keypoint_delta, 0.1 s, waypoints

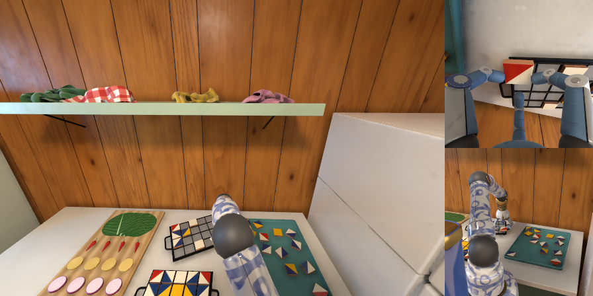R -10 707 615, -7 98 21, -99 -9 11, 40, tips 0 -34 134, 25 16 134, -18 11 130. Base. Camera 767, 0 35 94, 100 0 0

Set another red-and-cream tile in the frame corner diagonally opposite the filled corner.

R483505514485497505514500500t500506498i495492496m500500500 B500499500
